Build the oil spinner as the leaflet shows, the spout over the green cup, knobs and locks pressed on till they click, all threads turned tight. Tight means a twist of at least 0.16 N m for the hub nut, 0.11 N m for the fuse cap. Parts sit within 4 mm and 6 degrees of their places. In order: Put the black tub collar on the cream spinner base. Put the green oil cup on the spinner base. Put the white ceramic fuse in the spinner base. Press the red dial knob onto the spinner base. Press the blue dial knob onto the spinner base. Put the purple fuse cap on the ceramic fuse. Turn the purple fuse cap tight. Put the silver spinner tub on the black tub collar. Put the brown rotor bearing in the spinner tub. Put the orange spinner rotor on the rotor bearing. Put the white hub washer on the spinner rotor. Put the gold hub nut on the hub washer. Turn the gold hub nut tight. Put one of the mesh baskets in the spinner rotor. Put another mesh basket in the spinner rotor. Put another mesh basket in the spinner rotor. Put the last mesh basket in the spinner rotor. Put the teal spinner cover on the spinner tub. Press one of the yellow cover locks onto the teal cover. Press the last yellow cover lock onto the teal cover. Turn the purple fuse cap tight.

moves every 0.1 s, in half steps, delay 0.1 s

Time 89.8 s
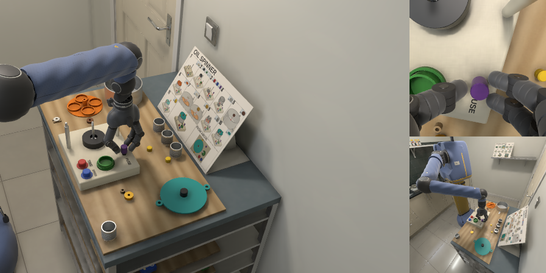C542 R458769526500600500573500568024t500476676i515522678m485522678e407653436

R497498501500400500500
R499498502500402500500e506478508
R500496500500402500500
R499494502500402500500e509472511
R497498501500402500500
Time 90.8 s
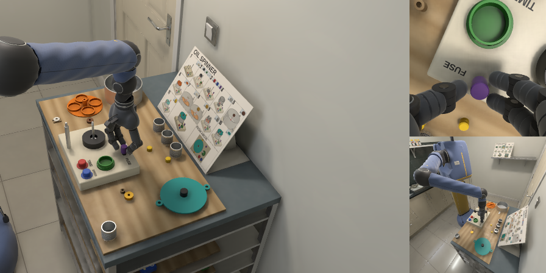C542 R459769526500600500415500553024t500476676i515523678m485522678e410639440

R497496503500398500500
R497496503500398500500
R497496503500398500500e508466520
R499496504502398501500
R496496505502398501500
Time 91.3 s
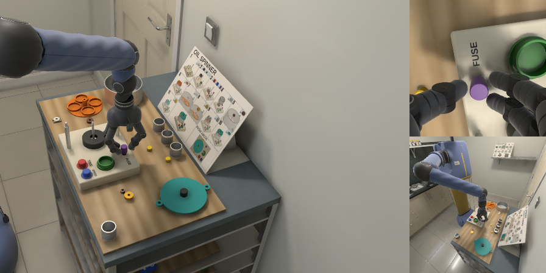C542 R459769526500600500408500461024t500476676i515523678m485522678e412630444

R497498503500398500500
R497496503500396500500e506464525
R497496503500396500500
R495496503500398500500
R495496503502398501500
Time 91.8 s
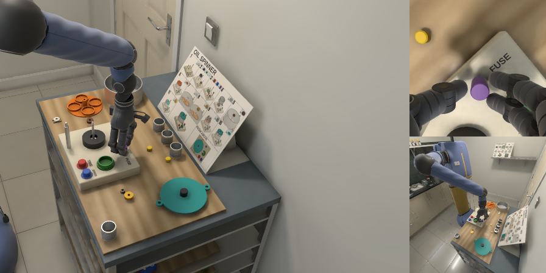C542 R459769527500600499478499402024t500476676i515523678m485522678e413620450

R496496501502398501500e505466529
R496496501500398500500
R497494501500396500500
R496498501500396500500
R497496501500420500500
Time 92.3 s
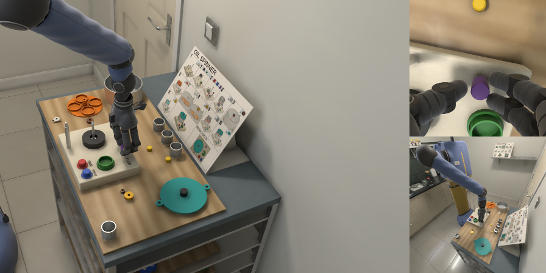C542 R458769526500600500568500426024t500476676i515523678m485522678e414610458

R497496501500464500500
R497496501
hold
R497498501500500500500
Rt500504500i500496500m500495500
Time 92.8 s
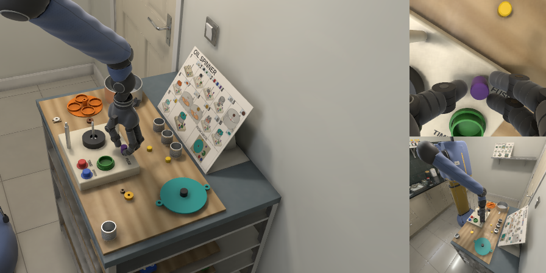C542 R458769526500600500584500446024t500476676i515523678m485522678e414606461

R497496503500504500500e501516492
R497496503500506500500t500504500m500495500e500518487
R497498501500508500500t500504500i500496500m500495500
R497498501500514500500t500504501m500501500
R497498501500522500500t500499501i500496501m500501500
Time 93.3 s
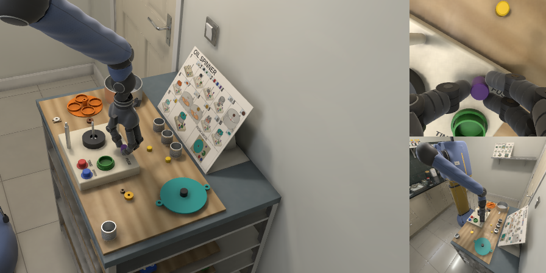C542 R458769526500600500582500442015t500481676i515518678m485518678e414608459

R499498502500546500500t500501500i500501501m500498500
R499498502498578499500t500507497i500497499m500493498
R497498501498598499500t500513494i500493496m500489496
R499498502498602499500t500517493i500489495m500487495
R499496502500602500500t500516493e498542476
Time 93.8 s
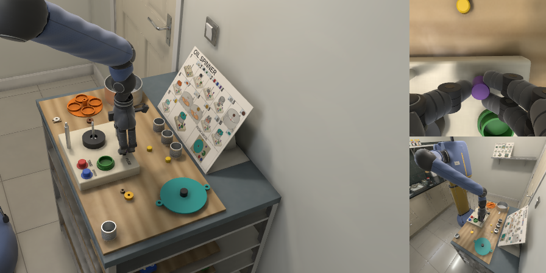C542 R458769527500600500532500405011t500483676i515516677m485516678e413615454

R500496500501602498500i500490496
R500496500499602497500
R498496499498604499500
R498496499498604499500e497536484
R498496499500602500500
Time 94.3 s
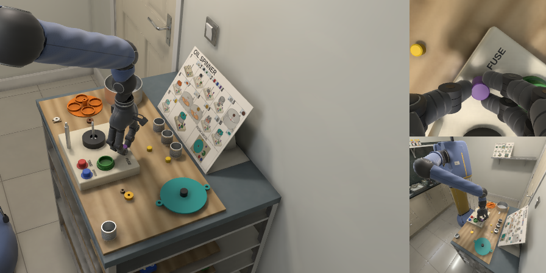C542 R459769527500600500441500419010t500483676i515515677m485515678e412625447

R498496499500602500500
R496496499498602499500
R496496499498604499500e498534493
R496496501498604499500
R496496501500602500500
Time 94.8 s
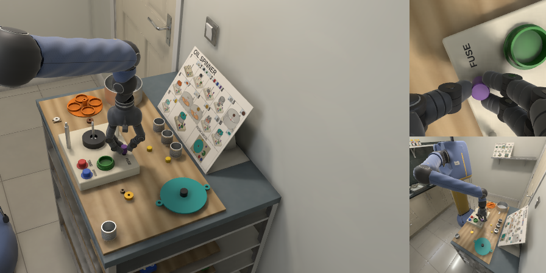C542 R460769526500600500400500501010t500483676i515515677m485515678e411634442

R496496501500600500500
R494496500498598499500e494530492
R493496502498600499500
R495496503500598500500
R495496503500598500500e497526497
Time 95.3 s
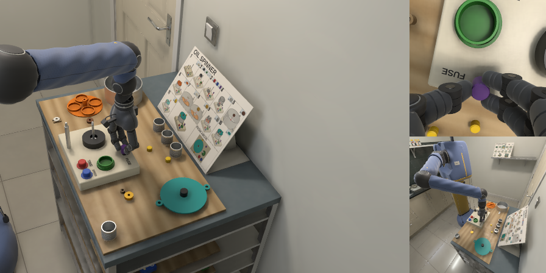C542 R459769525500600500441500581009t500483676i515514677m485515677e409643439

R495496503500600500500
R494496504498600499500
R494496504498600499500
R494496504500598500500e494528498
R496496505500598500500
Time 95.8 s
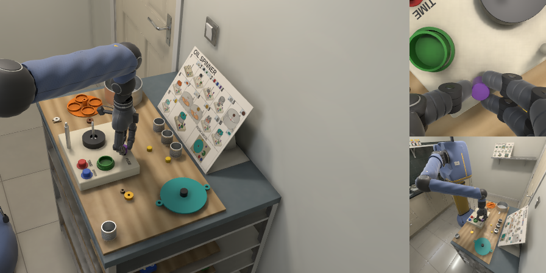C542 R458769525500600500528500596009t500483676i515514677m485515677e407650437

R496496505500598500500
R496494505500600500500e497522501
R497496503500598500500
R499496504498598499500
R499496502498600499500i500494497m500486495
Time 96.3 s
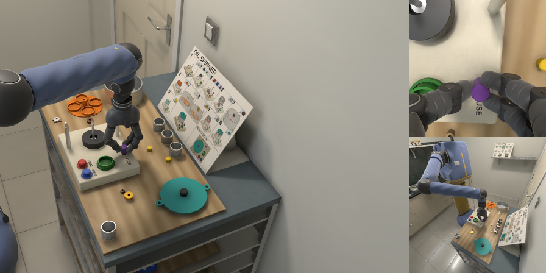C542 R458769526500600500593500537009t500483676i515512676m485517678e406656436

R500496500498594499500
R500496500500560500500i500498499m500484494e497512501
R501496496500524500500
R499494496t500515494i500501501m500482493
R497496501500500500500
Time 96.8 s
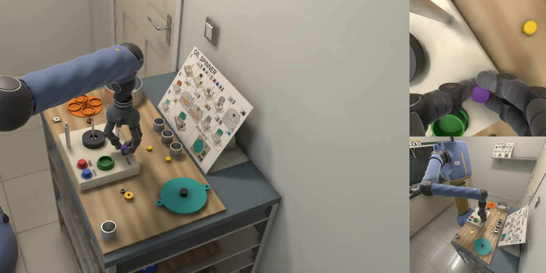C542 R458770527500600500599500484007t500484676i515508675m485518679e405660436

hold
hold
hold
hold
R497496501
hold
hold
hold
Ri500502500m500480492
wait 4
Rt500507497m500490496
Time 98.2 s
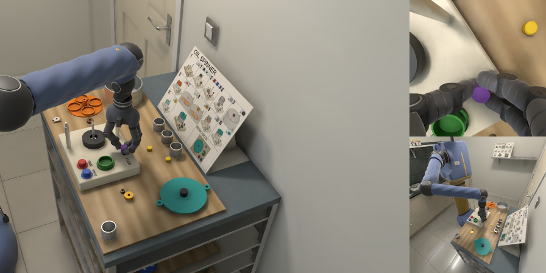C542 R458769527500600500599500484007t500484676i515508675m485520679e405660436

Rt500499500i500501500m500499500
Rt500498500i500502500m500501500
Rt500497500i500503500m500502500
Rt500497500i500505501m500503500
Rt500495500i500510501m500504499
Ri500513502
Ri500513503m500500499
R497498503i500507502
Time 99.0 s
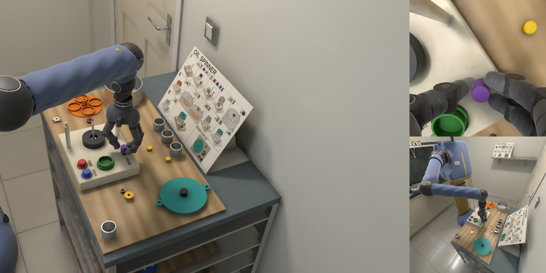C542 R458769527500600500599500484022t500477676i515520676m485525678e405660436

Rt500499501i500501501m500498500
hold
hold
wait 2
R497484501t500492500i500508500m500508500e504488501
R498472506500498500500t500483500i500516500m500516500e508470503
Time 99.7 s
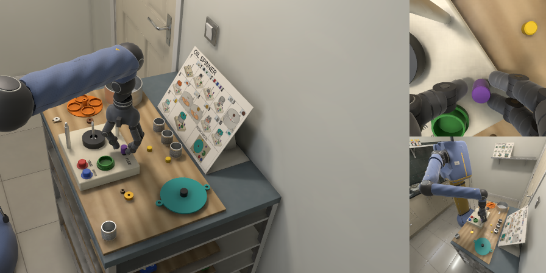C542 R458769527500600500599500484025t500476677i515523678m485523678e405661436

R496466526500492500500t500477500i500523500m500523500e517452518
R493468552500482500500t500474499i500526500m500526500e530430544
R488472585500470500500t500474500i500527500m500527500e538424574
R486476611500460500500t500474500i500527500m500527500e538444593
R481484625500456500500t500474500i500527500m500527500e533474602
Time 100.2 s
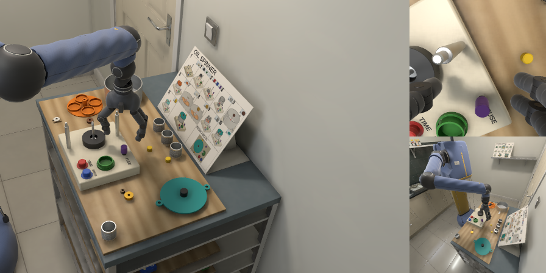C542 R456762540500600500600500501097t500439677i515558679m485558679e411646445

R481490626500456500500t500474500i500525500m500525500e531470614
R484488630500456500500t500484500i500518499m500518499e526464623
R482490629500456500500t500492499i500510499m500510499e520478623
R480492630500456500500t500496499e512494620
R481492631501456498500e506494620
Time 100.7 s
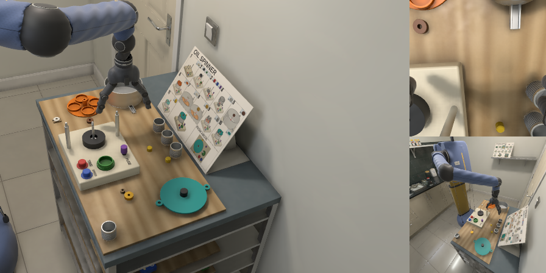C542 R452760574499600499591501541152t500411677i515590678m485590678e419637476

R484490630503456499500e504496621
R482492629503454499500e497496621
R481496618500454500500e490496619
R485492609501456498500
R485502588501462498500
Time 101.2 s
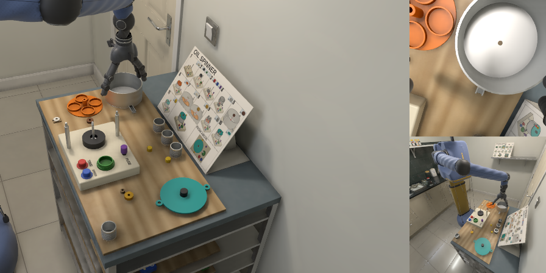C542 R448759608500600499566501575152t500408676i515591678m485591678e418634508

R488502568503470499500
R494504544502482501500
R496506524500492500500
R494504511
R497500503
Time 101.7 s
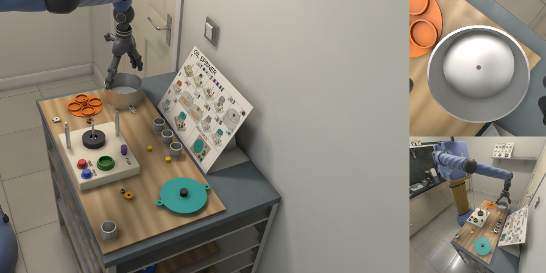C542 R446760621500600499550501587152t500408676i515591678m485591678e415635525

hold
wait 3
R498498499
hold
hold
hold
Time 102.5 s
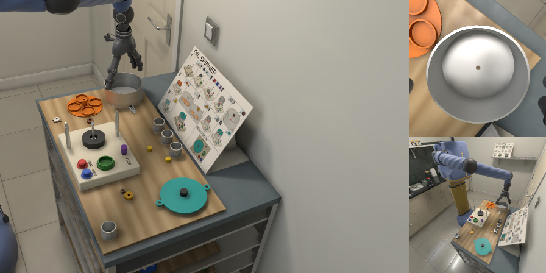C542 R446761621500600500550500587152t500408676i515591678m485591678e415635525

R496508501
R496520501
R496532501e495522509
R497538503e494524513
R495532503
R495520503
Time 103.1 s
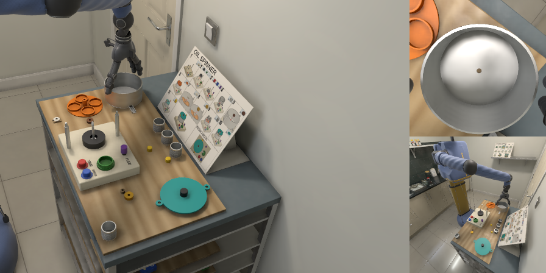C542 R446767621500600499550501586152t500408676i515591678m485591678e415638526

R497506501
hold
hold
Rt500505500i500495500m500495500
hold
Rt500505500i500495500m500495500
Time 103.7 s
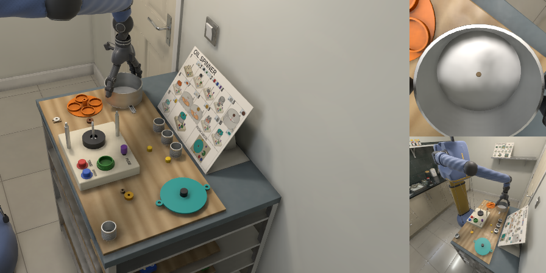C542 R445770621500600500550500587152t500411677i515587678m485587678e415641526

Rt500504500i500498500m500495500
Rt500503501i500497501m500497501
Rt500511504i500491503m500492503
Rt500519505i500484504m500485504
Rt500522505i500483504m500483504
R497496501t500522505i500482504m500482504
R497486501
R497472501
R497444501
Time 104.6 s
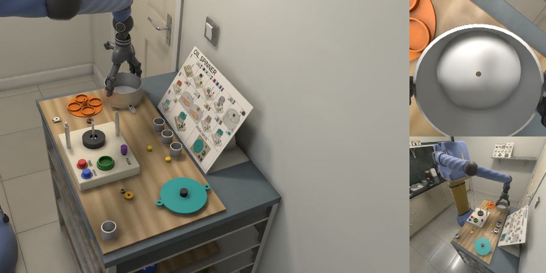C542 R445769621500600499550501587147t500414677i515584678m485584678e415640526

R497420501
R496400499
R496392492500500500500e503418486
R492398478e500400481
R491410459e501418465
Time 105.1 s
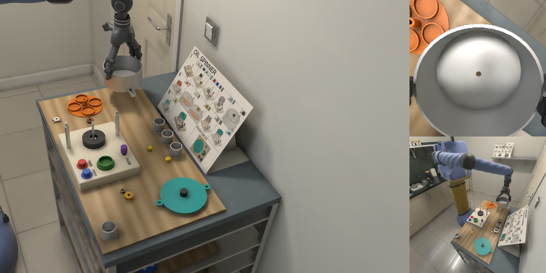C542 R445746620501600500550500587147t500414677i515584678m485584678e416626522

R486428434e506446432
R484440415e508460414
R481456394e507470397
R476470384e504478387
R473480379e500486382
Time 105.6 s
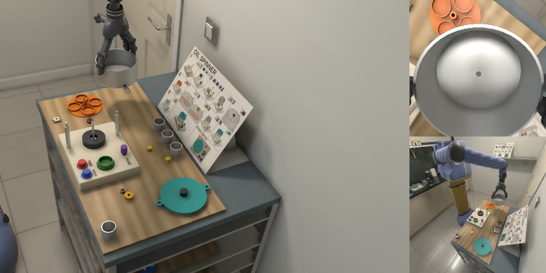C542 R441731598501600500550499587147t500414677i515584678m485584678e417609501

R475484380e495490384
R475486380e489490382
R474486382e483488387
R474488382e479492387
R476492384e476496391
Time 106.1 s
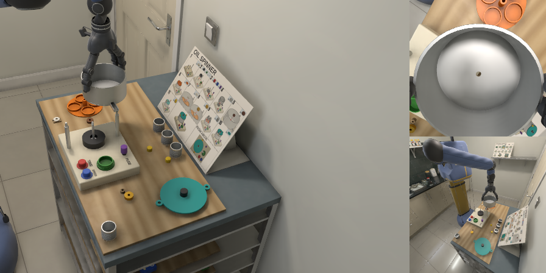C542 R435727565501600501550499587147t500414677i515584678m485584678e415605468

R477502393e475502405
R480512409e477510418
R486522436e484518442
R489528458e491518465
R494526479
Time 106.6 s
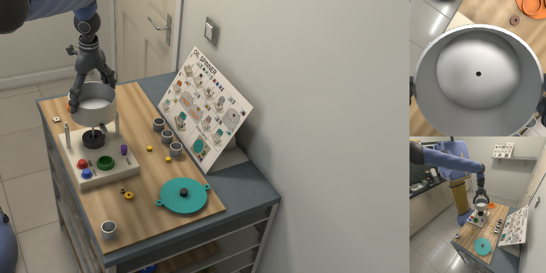C542 R431731541500600500550500587147t500414677i515584678m485584678e409605444

R496516494
R496506501
R496500501
hold
hold
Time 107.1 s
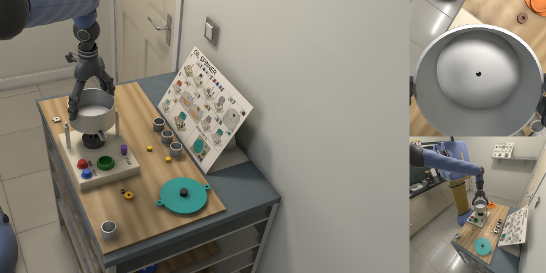C542 R430735539500600500550500587147t500414677i515584678m485584678e409608442

R497498501
R496502501498500499500
R496506501
R497508503
R497508501
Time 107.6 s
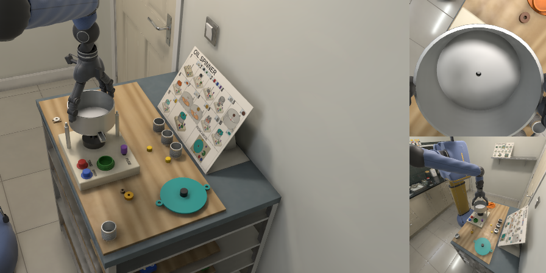C542 R430737539500600499550501587147t500414677i515584678m485584678e409608442

R497504501
R497500501
hold
hold
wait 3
R497494503
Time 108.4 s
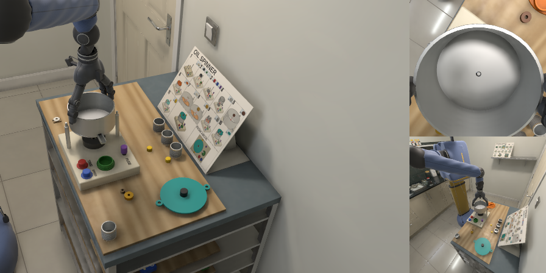C542 R430738539500600499550501587147t500414677i515584678m485584678e409610443

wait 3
R497504503
R497514501
R497526501
R497536501
R497542503e506528506
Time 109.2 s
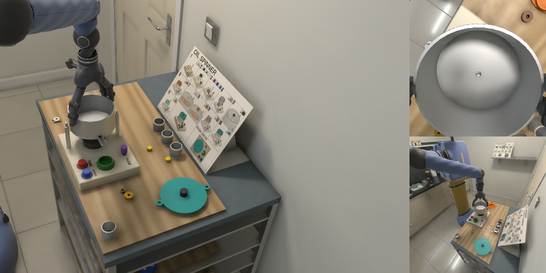C542 R430742539500600499550501587147t500414677i515584678m485584678e410612443

R497540503e506526508
R497532503e504524506
R497522501
R497512501
R496508501
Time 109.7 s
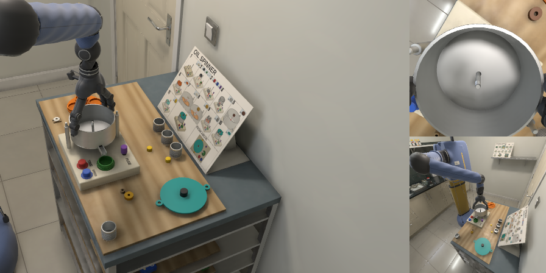C542 R430752539500600499550501587147t500414677i515584678m485584678e411618445

R497502501
hold
hold
hold
R497498501t500511503i500491503m500491503
Rt500499500i500500501m500500501
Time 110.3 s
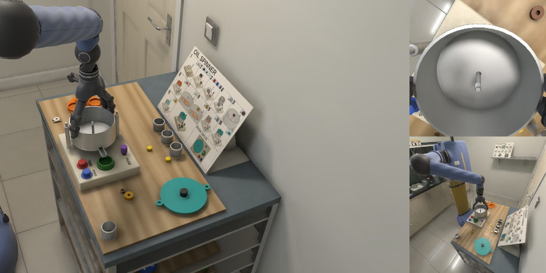C542 R430754539500600499550501587147t500414677i515584678m485584678e411620445

Rt500499500i500501500m500501500
Rt500497500i500502500m500502500
Rt500497500i500503500m500503500
Ri500503500m500503500
Rt500498500i500502500m500502500
Ri500501500m500501500
R497490503m500501500
R497478503
R497470501
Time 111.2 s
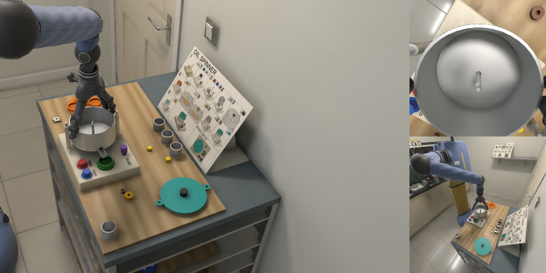C542 R430753539500600499550501587152t500408677i515590678m485590678e411619445

R497468501
R497474501
hold
hold
hold
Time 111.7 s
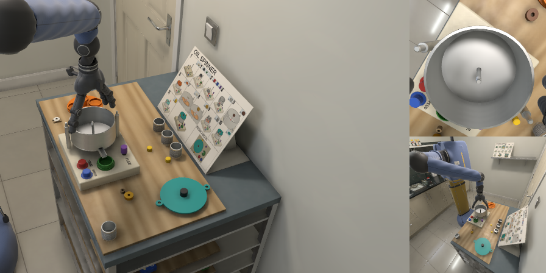C542 R430747539500600499550500586152t500408677i515590678m485591678e411616444

R497492503
R497488503
hold
hold
hold
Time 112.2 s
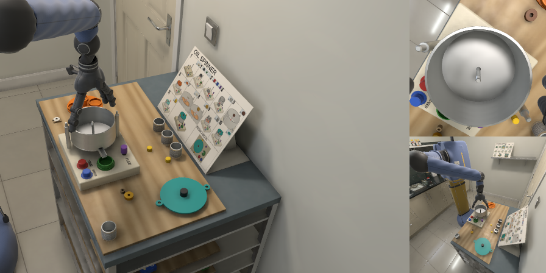C542 R430746539500600499550501587152t500408677i515590678m485590678e410616444

hold
hold
R497496501
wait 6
R497496503t500504500i500496500m500496500
R497494503t500512500i500488500m500488500
R497490503500502500500i500489500m500489500e499494502
R496488505t500510499i500490499m500490499
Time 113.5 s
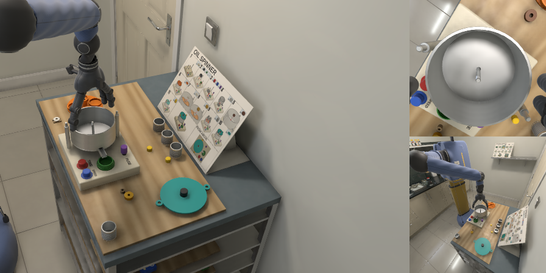C542 R430746539500600499550501586142t500417677i515581679m485581679e410615444

R496488511500504500500t500507499i500489499m500490499
R494488517500504500500t500506500i500489500m500489500
R492490523500506500500t500506500i500488500m500488500
R491492527500508500500t500507500i500487500m500488500
R490494530500510500500t500508500i500488500m500488500
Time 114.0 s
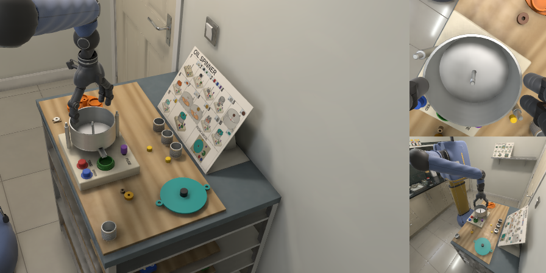C542 R429743543500600499554501584113t500428677i515564678m485564678e411614446

R489494534500510500500t500508500i500488500m500488500
R487496538500510500500t500508500i500488498m500488500
R486498542500510500500t500509500i500488494m500488495e510504533
R485500546500510500500t500510500i500488488m500488489
R485500546501510498500t500510500i500487485m500487484
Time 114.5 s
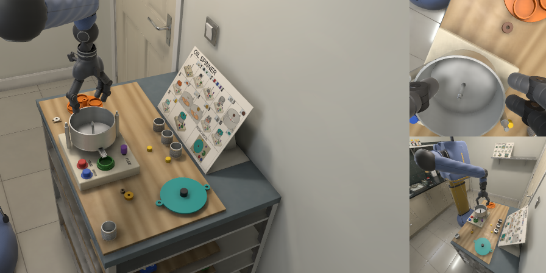C542 R426743552500600499562501579080t500441677i515543674m485545675e413615454

R485502546501510498500t500510499i500489489m500489488
R486504548500510500500t500511491i500490494m500489493
R487506546500510500500t500512486i500498498m500497497
R485508544500510500500t500512484i500497499m500496499e509510537
R487512538500510500500t500511490i500498500
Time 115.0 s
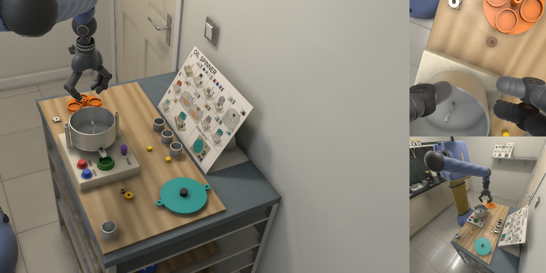C542 R423745564500600500569500572047t500460666i515529660m485530660e416618464

R488514536500508500500t500508495
R489518532500508500500t500502502i500499500
R490520528501510498500t500498504i500496499m500496499
R490524524501510498500t500500499i500499500m500499500
R490528524500510500500t500504498
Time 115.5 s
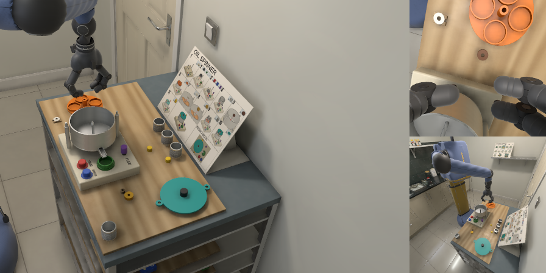C542 R421750573500600500575500566036t500467661i515526660m485526660e418622473

R493530521500510500500
R494532517501510498500i500501500m500501500
R494536513501510498500e503528509
R494538511500510500500e502528513
R496536507500510500500e501532509
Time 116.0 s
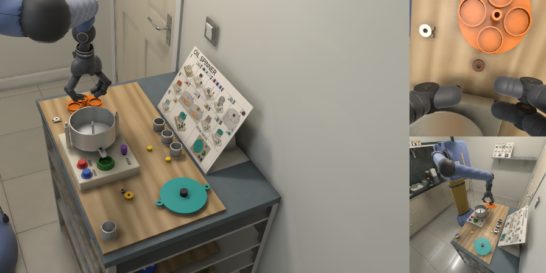C542 R419759577500600500581500559033t500471659i515527660m485527660e419629478

R496534505500510500500e499532502
R499530504501508498500e499528502
R497532501501510498500e499528502
R496528501500510500500
R497522501500510500500
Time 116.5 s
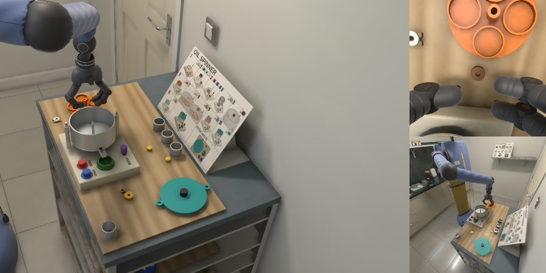C542 R419769578500600500586500551033t500472659i515527660m485527660e419636481

R497522501500508500500
R497520501501506498500
R497516501501504498500
R497512501500504500500
R497508501
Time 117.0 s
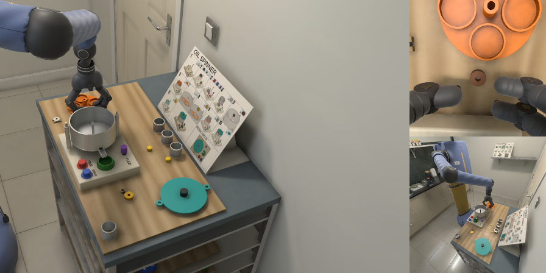C542 R419775578500600500589500546033t500472659i515527660m485527660e419641481

R497506501
R497504501
R497502501
hold
hold
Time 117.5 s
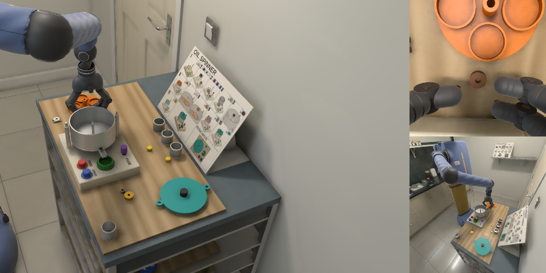C542 R419777577500600500589500545033t500472659i515527660m485527660e419643481

hold
R497508501
R497520501
R497534503
R499540504
R499532502
R497520501501500498500
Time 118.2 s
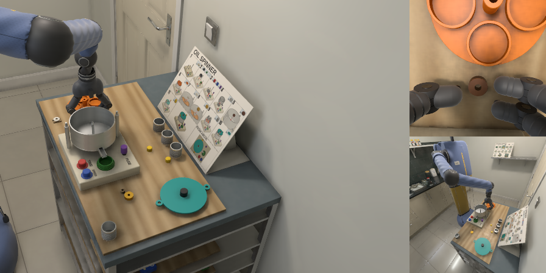C542 R419783578500600500589501545033t500472659i515527660m485527660e418648482

hold
hold
hold
Rt500505499i500495500m500495500
hold
